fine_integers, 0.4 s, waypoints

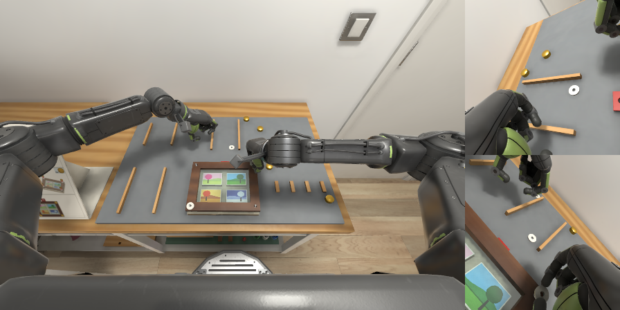R 424 -70 66, -1 0 -100, 96 27 -1, 7, tips 18 31 107, 18 62 108, 6 44 65, -10 42 58, -22 41 52. L 545 105 65, -2 0 -100, -61 79 1, 19, tips 16 -23 106, 17 -71 108, 6 -44 74, -10 -40 66, -21 -39 60. Base. Head 0 54. Camera 97 0 570, 59 0 -81, 0 -100 0
42415,-7044,6574,-18996,-24927,141,727,1769,3087,10655,1826,6182,10814,641,4445,6450,-1032,4156,5760,-2151,4113,5196,54533,10536,6532,10043,-29601,-73,1920,1638,-2286,10639,1715,-7060,10818,630,-4352,7419,-1006,-4039,6570,-2148,-3862,5955,0,0,0,-25,9422

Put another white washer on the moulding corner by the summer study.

42401,-7062,6568,-19002,-24918,142,0,1729,3363,10461,1895,5719,10605,643,4454,6452,-1052,4174,5750,-2070,4026,5238,65380,9871,4740,17078,-26339,-22,1927,1632,-2281,10638,1717,-7066,10814,631,-4353,7430,-1011,-4028,6572,-2119,-3866,5959,-12,-13,1,-1,9415
